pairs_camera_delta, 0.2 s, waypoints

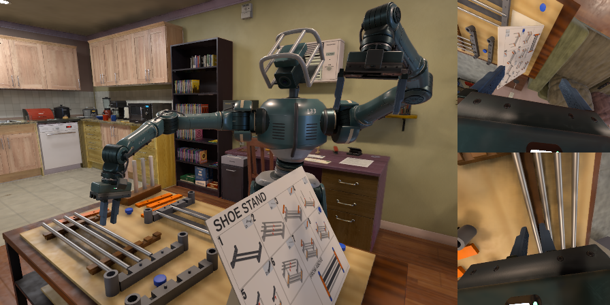R -377 213 816, -12 99 3, -57 -4 -82, 23. L 313 -107 594, -21 97 -7, 88 16 -44, 110. Base. Camera 436, 0 -98 -20

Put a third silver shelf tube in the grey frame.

R: position x=-1 y=+6 z=+1 | base forward=+0 left=+0 turn_left=+0.0
